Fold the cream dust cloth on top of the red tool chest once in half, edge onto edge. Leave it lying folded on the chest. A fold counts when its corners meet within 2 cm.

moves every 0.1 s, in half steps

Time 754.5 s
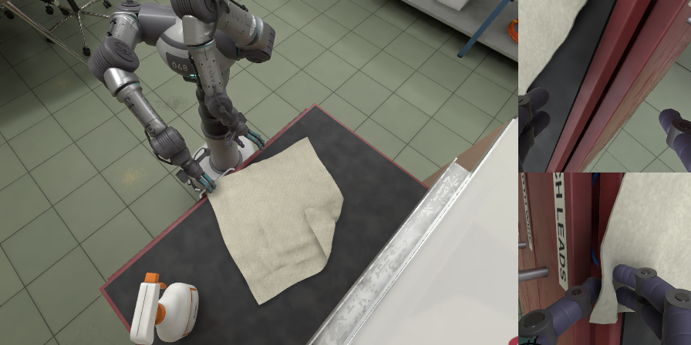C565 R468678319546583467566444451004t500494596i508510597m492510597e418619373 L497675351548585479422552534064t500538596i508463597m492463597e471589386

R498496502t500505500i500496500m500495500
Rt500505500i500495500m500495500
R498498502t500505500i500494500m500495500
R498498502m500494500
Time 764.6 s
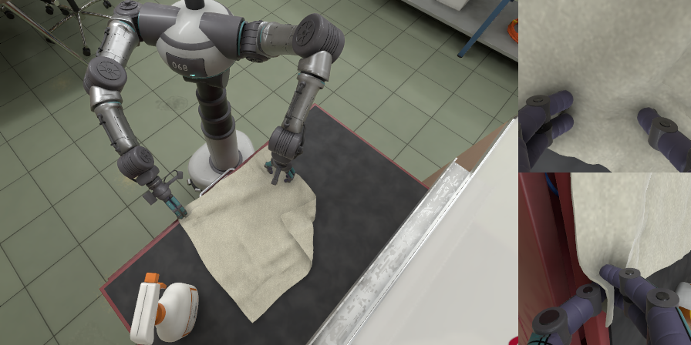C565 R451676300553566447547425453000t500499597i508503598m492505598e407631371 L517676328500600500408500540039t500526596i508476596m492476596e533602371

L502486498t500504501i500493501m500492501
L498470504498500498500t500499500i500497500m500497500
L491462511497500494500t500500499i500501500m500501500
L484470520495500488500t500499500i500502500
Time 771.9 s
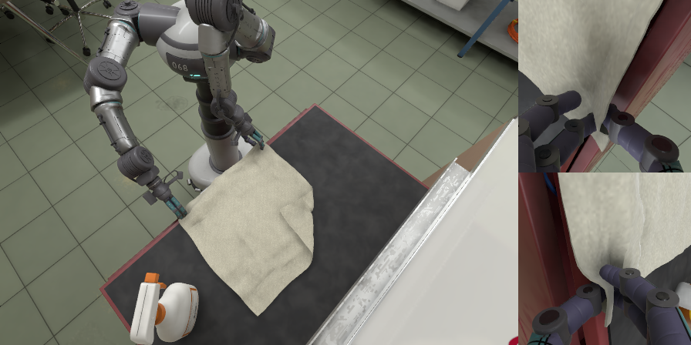C565 R451676300553566447547425453000t500499597i508503598m492505598e407631371 L501677353550584478423555534003t500502597i508481597m492495599e481588379

Lt500493496i500504499m500507496
Lt500487493i500508498m500511494
Lt500483490i500512497m500514492
Li500509498
hold
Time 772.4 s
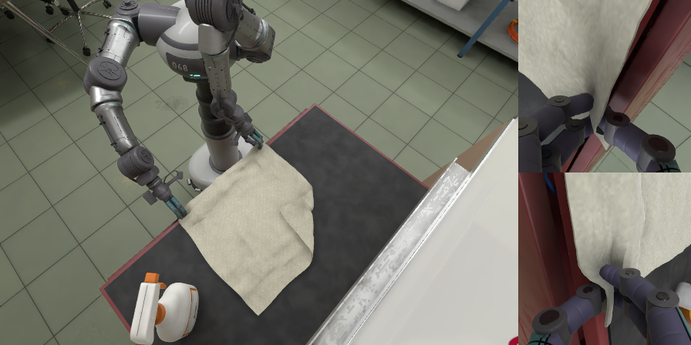C565 R451676300553566447547425453000t500499597i508503598m492505598e407631371 L501677353550584478423555534000t500499596i508489595m492495598e481588379

Lm500515493
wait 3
R500490504504504502500 L508488495502506500500
R501476510511508505500 L515474489502514502500
R502458518517514510500 L526456481505528506500
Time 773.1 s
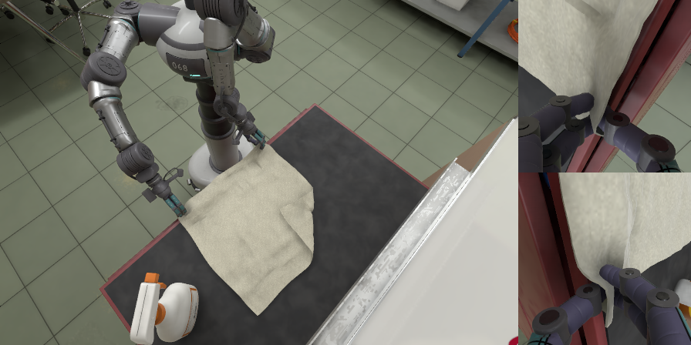C565 R451673301549570448547429448000t500499597i508503598m492505598e408627371 L504674351547585475426553540000t500499596i508489595m492495598e484586381

R500446524521522514500 L538442474507540507500
R500440526523526514500 L541438470505544506500
R498438526524528516500 L542440472504544504500e581474551
R500448522517522512500 L534450477506536503500e503482548
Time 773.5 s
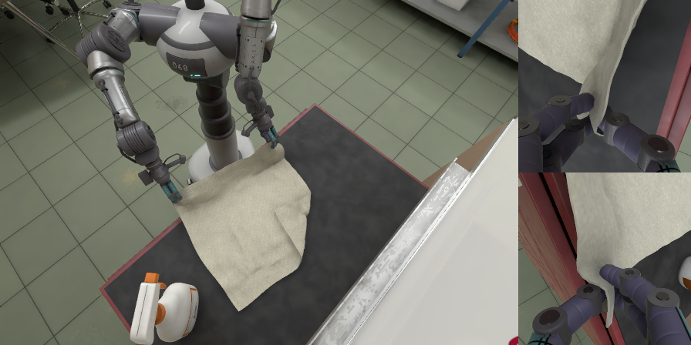C565 R451660306531583453542444429000t500499597i508503598m492505598e415613375 L512661345534588467439548564000t500498596i508489595m492495598e503579390

R504460520509512507500 L526460479502526502500e443492536
R503470516507506505500 L520464476496520500500e440498522
R505470516507504505500 L522466478496520498500e463502512
R510466517504504504500 L528466477498520500500e482500506
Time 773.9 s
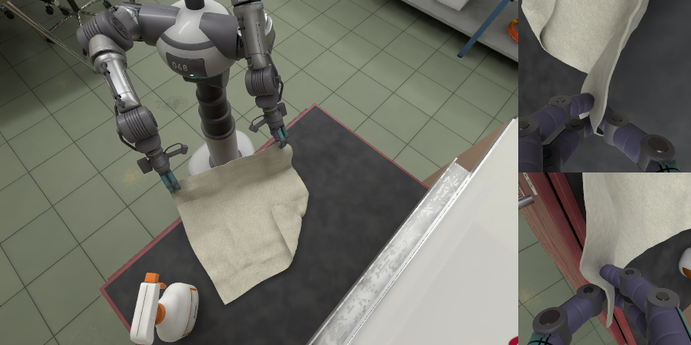C565 R452653310525586456541449424000t500499597i508503598m492505598e418607378 L517654340528587461449549571000t500498596i508489595m492495598e493578395

R517454529500496500500 L539452466498520500500e504500502
R528440540496484496500 L550438453498522498500e526498496
R537432547491476495500 L559432444498522498500e543498490
R541430550489476495500e481456534 L563430444498520498500e555500485
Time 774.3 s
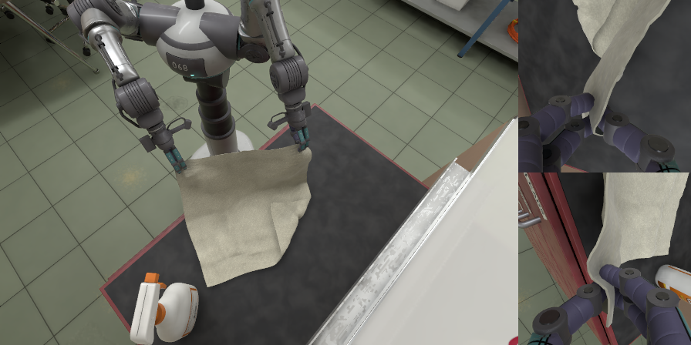C565 R457642317531584456547446430000t500499597i508503598m492505598e417598384 L527642332523587456459550576000t500498596i508489595m492495598e497577395

R545432548487480493500e487460535 L563432446496520498500e561502486
R552434545485486489500 L563432448492520497500
R564434544481494488500 L564434452488520497500
R574436541479502486500 L564434456488522497500
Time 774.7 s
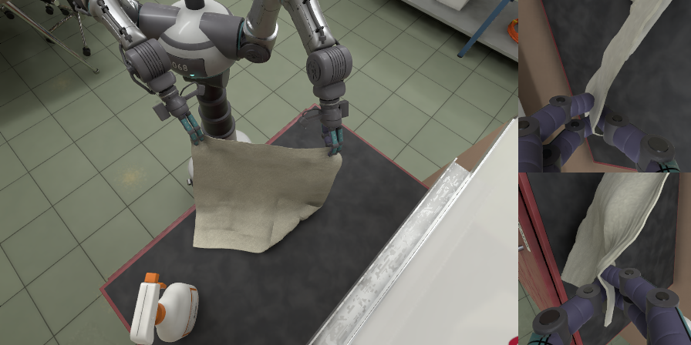C565 R470626328542575449548434443000t500499597i508503597m492505598e417589393 L542626320516583447473555579000t500498596i508489595m492495598e511579392

R578438541476508484500 L564436458485522495500
R580440539476512482500 L564436458484522496500
R573440533478510482500e544486542 L559438462482520496500
R561440528478508484500e529492529 L549438469482516496500
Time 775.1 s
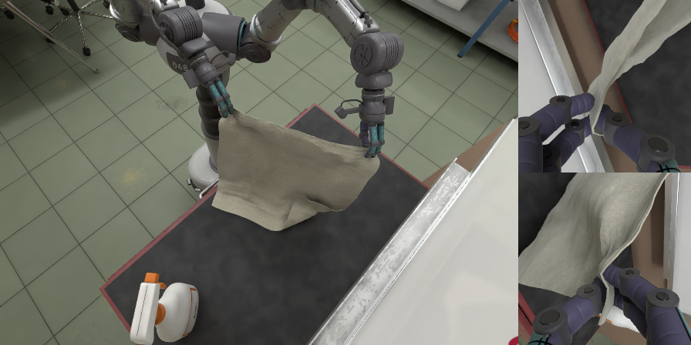C565 R487613336547559434535420452000t500499597i508503598m492505598e427584404 L556613312510576436487565575000t500498596i508489595m492495598e525584389

R540442518480504484500e514494523 L532440481480510496500
R521446510481502486500e505494516 L519444490480504496500m500516492
R508446503483502488500e497494510 L510446497480500496500
R502444500483500490500e493494509 L504446500480500496500
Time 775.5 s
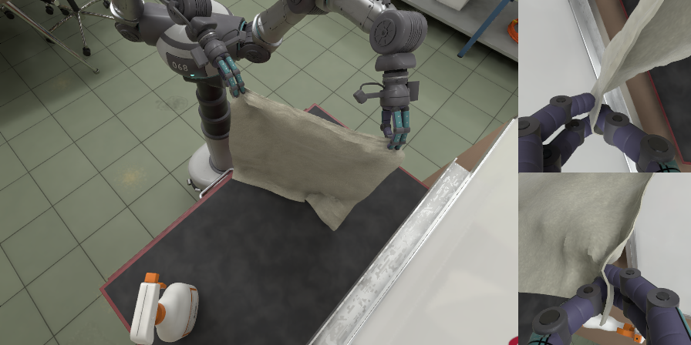C565 R492601338551545426525411463000t500499597i508503598m492504598e429583407 L559601310510566425492575565000t500498596i508489595m492495598e529586388

R500446500483500490500e493494507 L502446500478500498500e493492509
R500448500483500490500e492496505 L504448500478500498500e488492505
R500450498483500490500e494496503 L504450500480500498500e490494503
R500454498485500489500e494498503 L502454500482500498500e494496503
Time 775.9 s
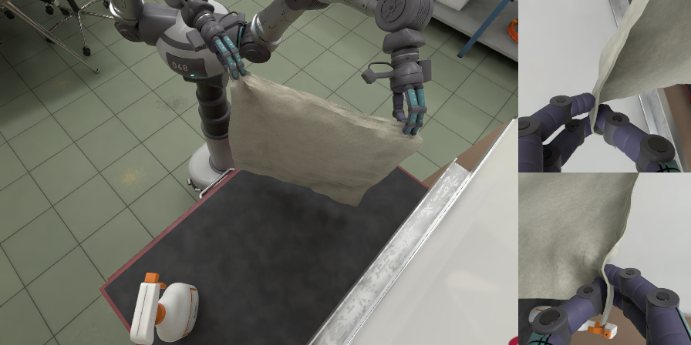C565 R492590338554531422518405474000t500499597i508503598m492504598e428582408 L560590309511553416493585553000t500498596i508489595m492495598e527585390

R500464500487500493500e496498500 L502466500486500499500e496498500
R500476502491500495500 L502476500490500499500
R500488500
L500496500
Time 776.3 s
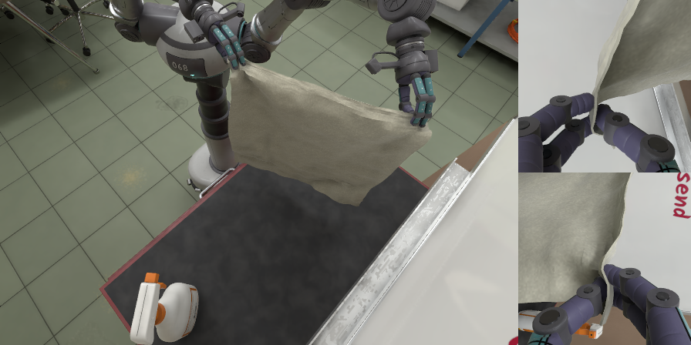C565 R493586338555526420514403479000t500499597i508503598m492504598e428582409 L560586309511548413494588548000t500498596i508489595m492495598e527584390

hold
hold
hold
hold
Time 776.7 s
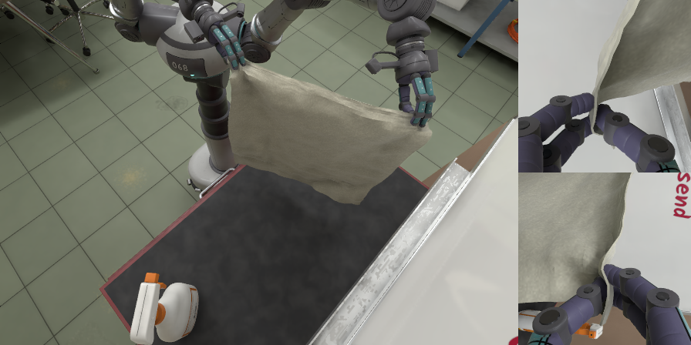C565 R492586338555526420514403479000t500499597i508503598m492504598e428582409 L560586309511548413494588548000t500498596i508489595m492495598e527584390

hold
hold
hold
hold
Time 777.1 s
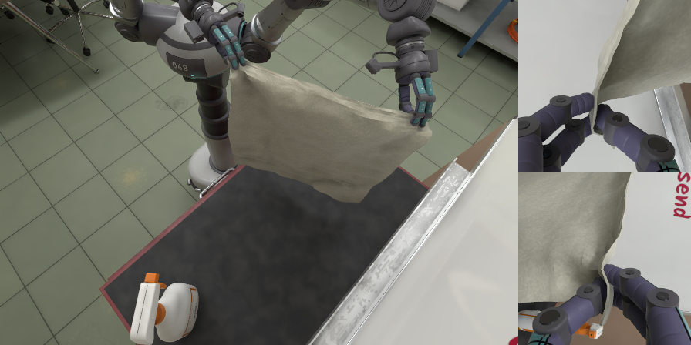C565 R492586338555526420514403479000t500499597i508503598m492504598e428582409 L560586309511548413494588548000t500498596i508489595m492495598e527584390

hold
hold
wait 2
R498500500 L500500498
R495510492 L495510490
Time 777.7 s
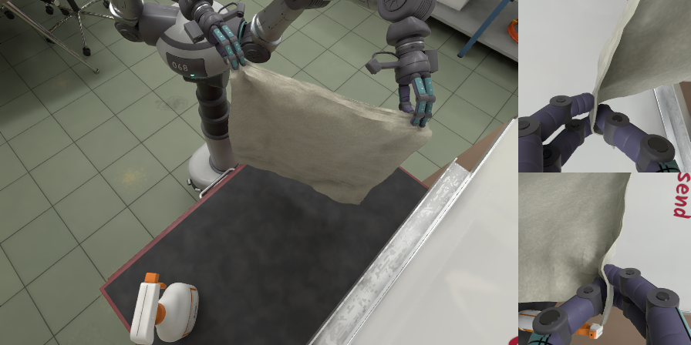C565 R492586338555526420514403479000t500499597i508503598m492504598e428582409 L560586309511548413494588548000t500498596i508489595m492495598e527584390

R490522481502500502500e488506481 L490524481
R483540465504500504500e480512464 L485542465502500500500
R475556452504500504500e482516460 L477556450504500502500
R473568444506500503500 L472566442504500502500
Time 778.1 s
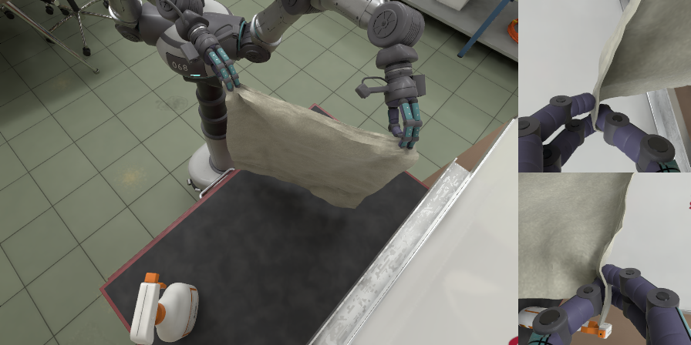C565 R489594331554529421516404476000t500499597i508503598m492504598e425584402 L557594302511549414494587549000t500498596i508489595m492495598e525586386

R470570441506500503500 L472570440
R468566437 L470568437
R466562433502500502500 L467564431498500500500
R465560429 L467560429494500499500
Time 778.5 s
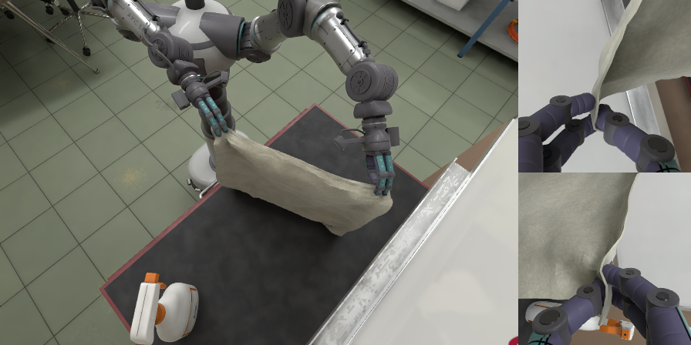C565 R483609317554532422518405473000t500499597i508503598m492504598e424591392 L551608288511550414493587549000t500498596i508489595m492495598e524591376

R465556429498500498500 L467558429490500499500
R470560437496500496500 L470560437490500499500
R475566448494500497500 L475566448490500499500
R478570458494500497500 L480570458492500499500
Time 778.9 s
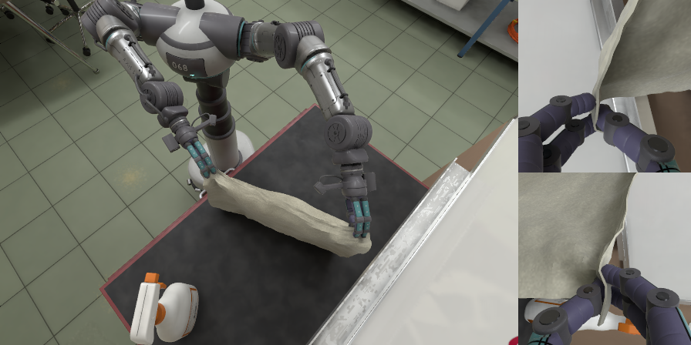C565 R477622303554529421517404476000t500499597i508503598m492504598e423601382 L545622274511543411495590543000t500498596i508489595m492495598e522601365

R483572465494500497500e529538483 L485572465492500499500
R485572473494500497500e520542482 L487574473494500499500
R488572479493502495500e508546479 L490574479494500501500
R491570485493502495500e498548476 L493570485496500500500
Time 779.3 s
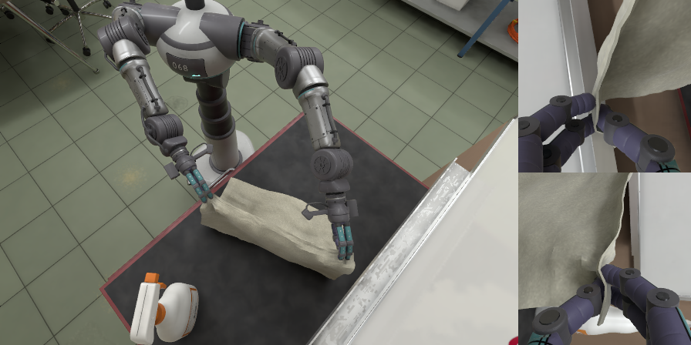C565 R474638296555524420513403480000t500499597i508503598m492504598e427611378 L542638268511539409495592539000t500498596i508489595m492495598e524611360

R495566488494502497500e494548478 L495566488496500500500
R495550492 L495550490
R496534496498500498500 L497532494
R498516500 L500516498
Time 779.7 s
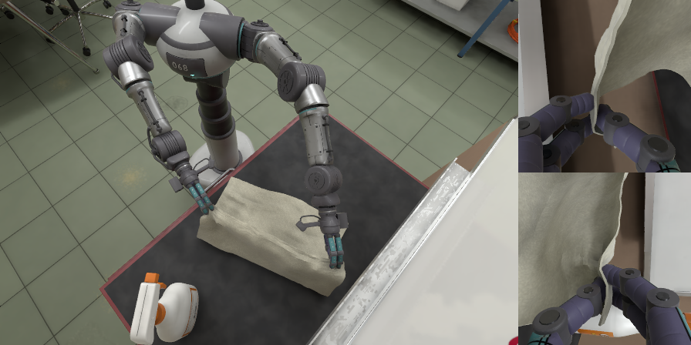C565 R473649294555521419511402483000t500499597i508503598m492504598e426619375 L541649266511537408495593537000t500498596i508489595m492495598e526619358

R500504500498500500500
hold
hold
hold
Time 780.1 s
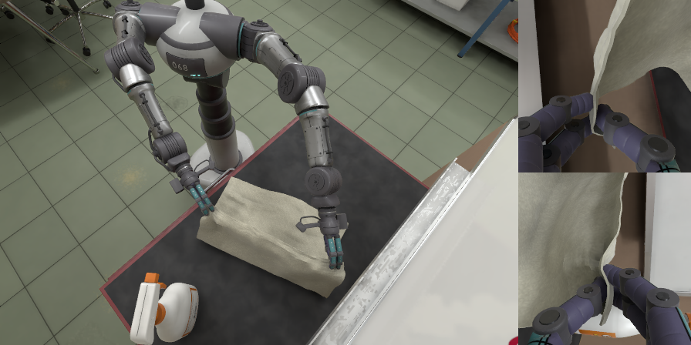C565 R473650294555520419511402484000t500499597i508503598m492504598e427620375 L541650265511537408495593537000t500498596i508489595m492495598e526619358

R501502508506500503500 L501502508506500499500
R504506518515500509500 L506508520512502499500
R507514531526498516500 L511514533524506500500
R512520543532496521500 L516520543532510503500
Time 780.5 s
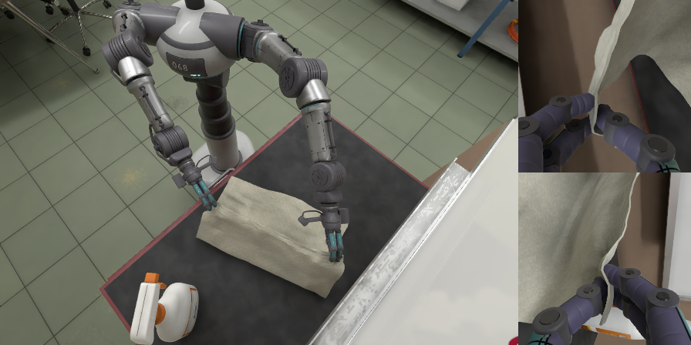C565 R475653299553535423520406471000t500499597i508503598m492504598e427616376 L543652271508549413496587549000t500498596i508489595m492495598e526616359

R512520541528498519500 L516520541528508501500
R509518533521498514500 L513520535522506500500
R509518527519498512500 L513518531518506500500
R509518527517498510500e498494502 L513518529518506500500
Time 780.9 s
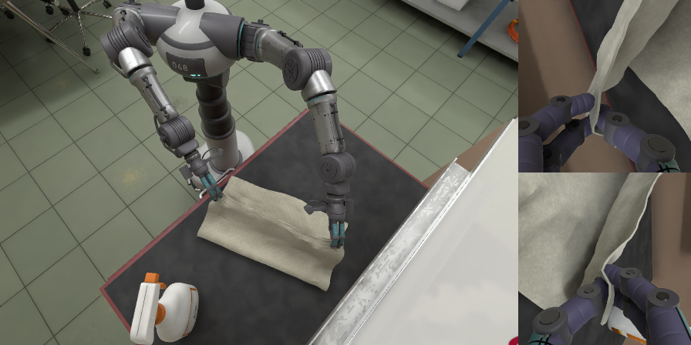C565 R477657306549553431530415456000t500499597i508503598m492504598e428611378 L545657278503562422498578562000t500498596i508489595m492495598e528612362

R514524537517500510500e500494502 L516526537520508500500
R518530542515500511500e500494504 L520532544520510500500
R520532544513500511500e502498502 L520534544520510500500
R518530540513500509500e502500500 L520532540518508500500
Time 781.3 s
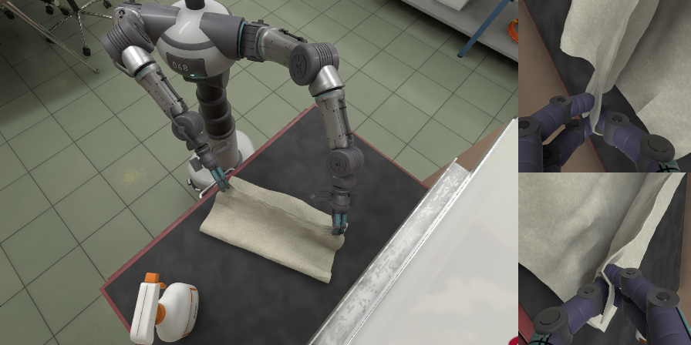C565 R480664315544564437537423448000t500500597i508504598m492504598e428611379 L549664287498573432502568573000t500498596i508489595m492495598e532611364

R511524531511500507500e500502500 L515524529512506501500
R508516519506498503500e500504498 L510514519508504499500
R503508510e498502498
L500502502
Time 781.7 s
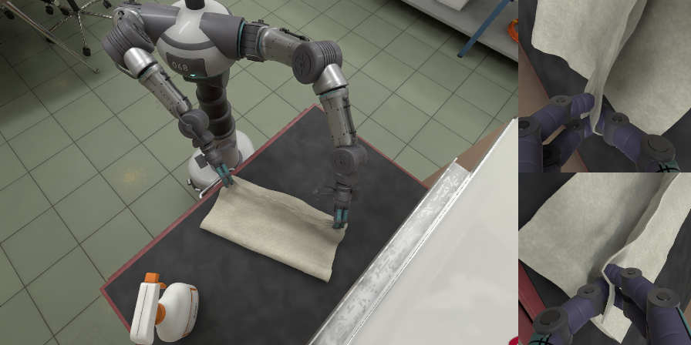C565 R482667318543567440539426445000t500500597i508504598m492504598e429611378 L550666291497577436504564576000t500498596i508489595m492495598e534611366

hold
hold
R503502506498502500500e500500500 L504504502
R507508509496502498500e500504498 L506508503
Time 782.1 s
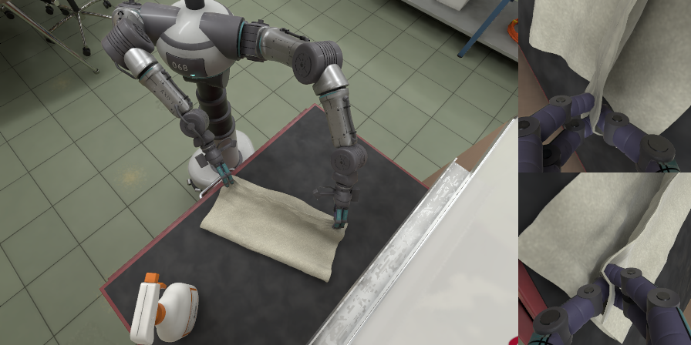C565 R482667319542567439539426446000t500500597i508504598m492504598e429611378 L551667291497577436504564576000t500498596i508489595m492495598e534611366

R511516515493502495500e497510494 L509516505
R516520517491504493500e487522487 L511522507
R513520515491504493500 L509524507
R509518509 L507524505
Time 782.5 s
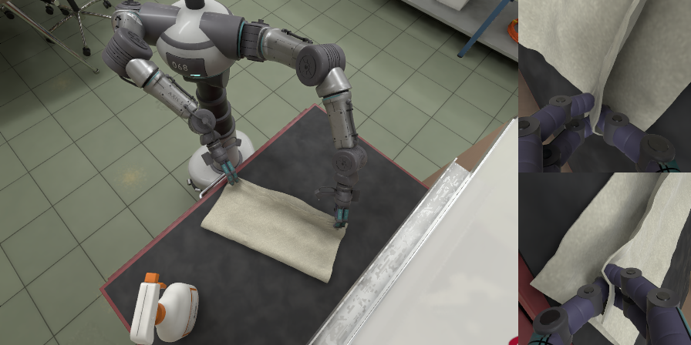C565 R485671322544561434534421449000t500500597i508504598m492504598e427615376 L553672293497577436504564576000t500498596i508489595m492495598e536613366

R505514506498500498500e489522491 L504518502
R502510504e489518493 L502512502
hold
R498500502
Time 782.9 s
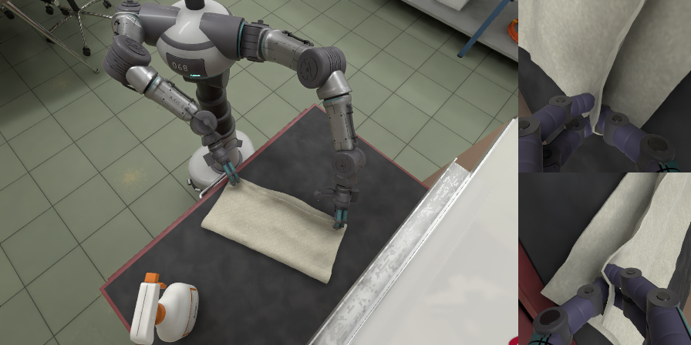C565 R485673322544561434534421449000t500500597i508504598m492504598e425619375 L553674293497577436504564576000t500498596i508489595m492495598e537615366

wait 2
R498498502t500516490 L500498500
R498494502t500512493i500489494m500488494e492504497 L500496502t500492494i500505499m500512494
R498494502t500502497i500496497m500495497e487506495 L500494502t500503499i500503501m500503497
R498494502t500499499i500497498m500496498e490504497 L500494502t500507500i500506501m500501498
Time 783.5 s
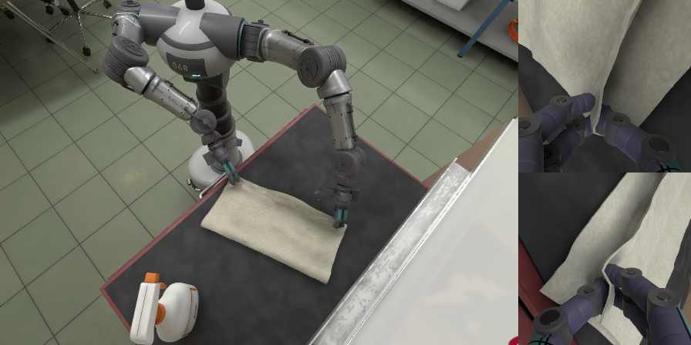C565 R485673323544561434534421449000t500499597i508504598m492504598e424619374 L553674293497576436504564576000t500499595i508490595m492495598e537614367

R498494502t500495499i500500498m500500498e492504497 L500496502t500511501i500502502m500496499
R498494504t500498499i500497498m500499499e492504497 L500496504t500508501i500503501m500498499
R498494504t500495499i500501498m500503499 Lt500509500i500498500m500495499
R498494502t500497499i500500499 L500496502t500502500i500499500m500498500
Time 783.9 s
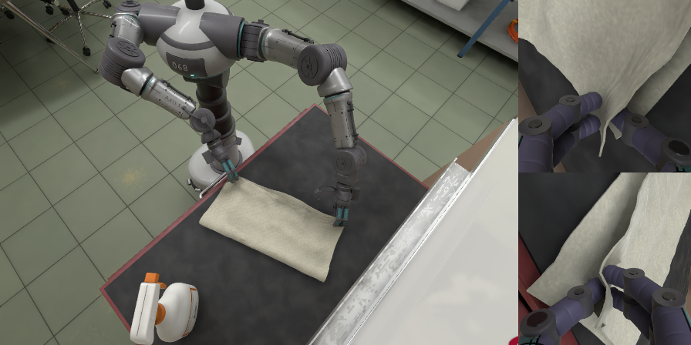C565 R485671323544561434534421449000t500495596i508504597m492504597e422620374 L553673294497576436504564576005t500509596i508493597m492493596e537613367

R498494502t500494500i500505500m500506500 L500494502t500503500i500495500m500495501
R498494502t500498500i500503500m500503500 L500494504t500501500i500497500m500498501
R498494502t500496501i500506501m500505501 L500496504t500504500i500494500m500495500
R500494502t500498500i500503500 L500496502t500501500i500498500m500499500
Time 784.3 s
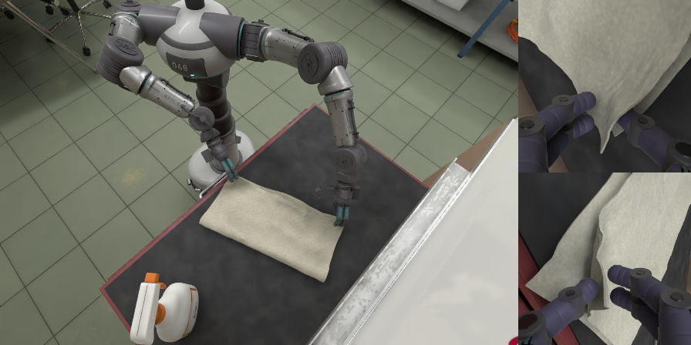C565 R485670323544561434534421449006t500490596i508508596m492508596e421619374 L553672294497577436504564576012t500512596i508489597m492489597e537613368

R500494502t500495500i500506500m500506500 L500494502t500504500i500496500m500496500
R498494502t500499500i500502500m500502500 L498494502t500501500i500499500m500498500
R498494502t500496500i500505500m500504500 L498494504t500504500i500495500m500495500
R498494504t500498500i500502500m500502500 L500496504t500501500i500499500m500499500
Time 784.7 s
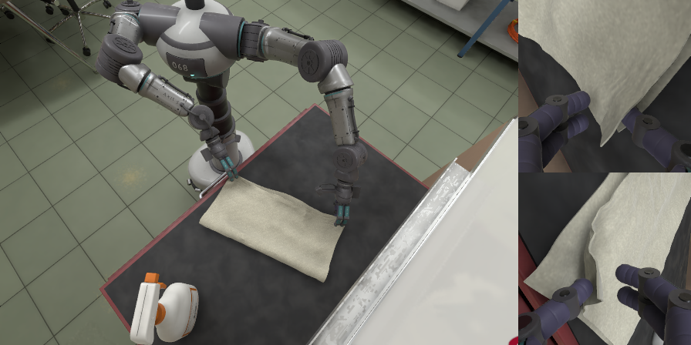C565 R484669324544561434534421449014t500487596i508512596m492512597e421618374 L553671295497576436504564576018t500515596i508486597m492486597e537612368

R497494506t500495500i500505500m500505500 L501496506t500504500i500496500m500496500
R493492511t500498500i500502500m500502500 L501492512t500501500i500499500m500499500
R488484517t500496500i500504500m500504500 L502484522t500504500i500496500m500496500
R484474526t500498500i500502500m500502500 L503474530t500501500i500499500m500499500
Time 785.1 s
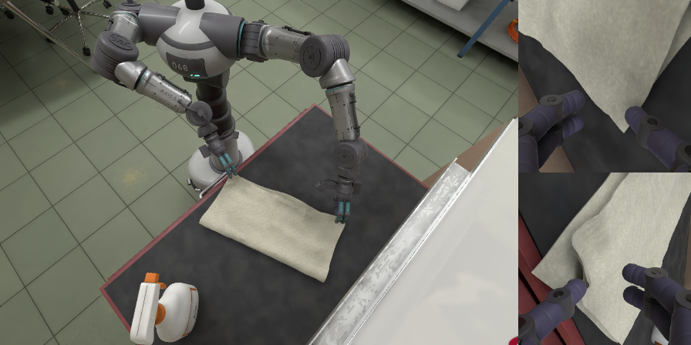C565 R483667326544561434534421449021t500483596i508516596m492516597e419615375 L553669297497577436504564576024t500518596i508483597m492483597e538609370

R481458532t500495500i500505500m500505500 L502456538t500504500i500496500m500496500
R477444536t500498500i500502500m500502500 L502440542t500501500i500499500m500499500
R476434538t500496500i500504500m500505500 L502430546t500504500i500496500m500496500
R476430538t500499500i500502500m500502500 L504426546t500501500i500499500m500499500
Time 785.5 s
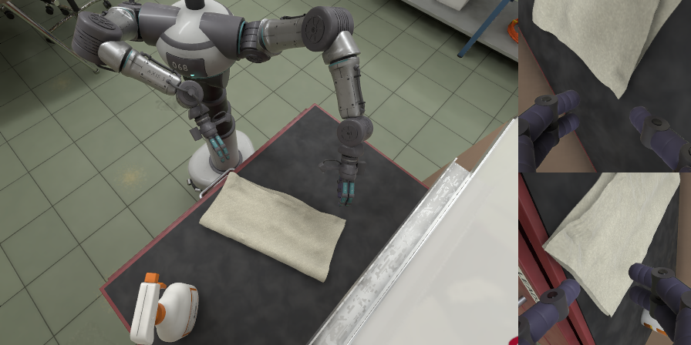C565 R478656333544561434534421449028t500480596i508519597m492519597e412605379 L554658306497576436504565576029t500521596i508480597m492480597e538599380

R477428538t500495500i500505500m500505500 L504428544t500504500i500496500m500496500
R479432534t500498500i500502500m500501500 L504432540t500501500i500499500m500499500
R482450526t500495500i500504500m500504500 L503448532t500504500i500496500m500496500e483468532
R490468517t500493500i500507500m500507500 L500466520t500507500i500493500m500493500e481478516
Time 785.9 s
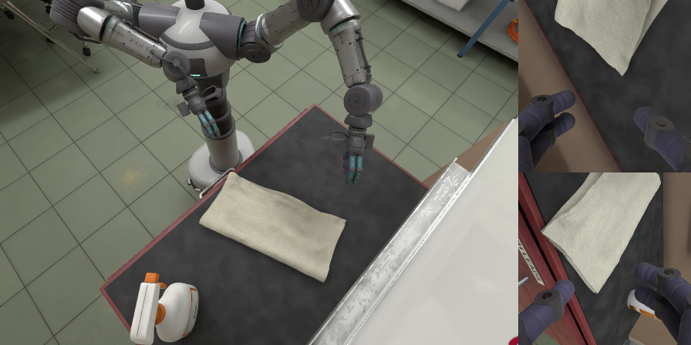C565 R474643340544561434534421449035t500476596i508523597m492523597e407595386 L554644314497576436504565576034t500523596i508478597m492478597e534590389

R495484509t500490500i500510500m500510500 L499482508t500510500i500490500m500490500e486488505
Rt500489500i500512500m500512500 L500494502t500511500i500488500m500488500e494496501
Rt500490500i500511500m500511500 Lt500511500i500489500m500489500e498500498
hold
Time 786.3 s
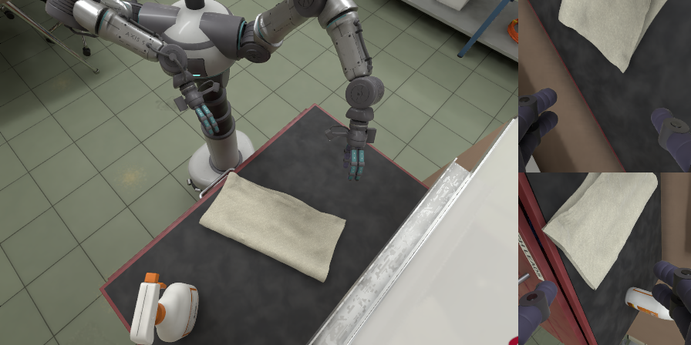C565 R473641341544561434534421449058t500465596i508535597m492534597e406594388 L554641315497576436504564576058t500535596i508466597m492466597e533588389

hold
hold
hold
hold
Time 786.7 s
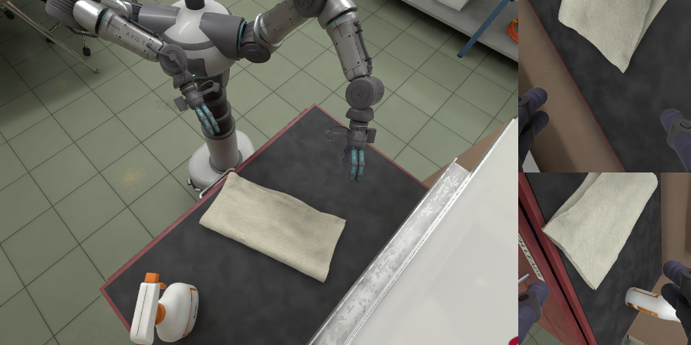C565 R473641341544561434534421449065t500461596i508538597m492538597e406594388 L554642315497576436504564576066t500539596i508462597m492462597e533588389

R498500500
hold
hold
hold
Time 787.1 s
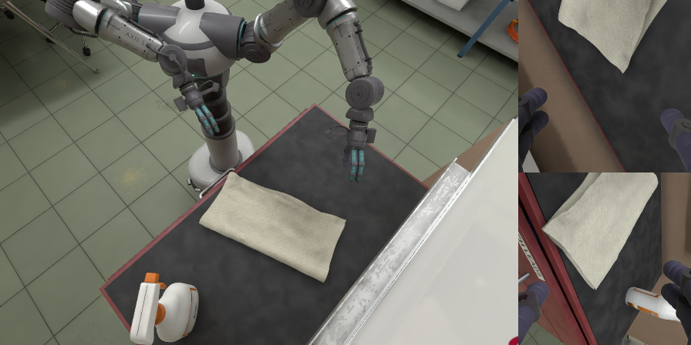C565 R473641341544561434534421449066t500461596i508538597m492538597e406594388 L554642315497576436504564576066t500539596i508462597m492462597e533588389

done
